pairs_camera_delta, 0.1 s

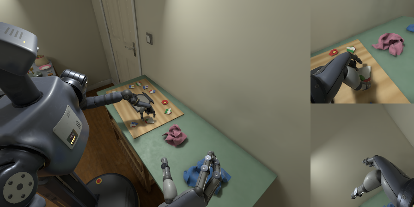R 75 136 358, 18 -61 77, 89 -24 -39, 96, tips 15 -12 123, 21 106 124, 4 106 125, -13 107 122, -28 104 102. L -46 102 1047, 20 94 27, -92 28 -27, 46, tips 15 -5 125, 15 -88 125, 6 -43 74, -10 -40 66, -22 -39 59. Camera 1594, -3 -76 -65

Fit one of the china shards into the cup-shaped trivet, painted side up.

R: position x=+0 y=+0 z=+0 rotation rx=+0.0 ry=+0.1 rz=+0.1 | L: position x=+1 y=+3 z=+4 rotation rx=+0.0 ry=+0.0 rz=-0.1 thumb thumb_x=+0 thumb_y=+0 thumb_z=+0 index index_x=+0 index_y=-1 index_z=+0 middle middle_x=+0 middle_y=+0 middle_z=+0 ring ring_x=+0 ring_y=+0 ring_z=-1 little little_x=+0 little_y=+0 little_z=-1
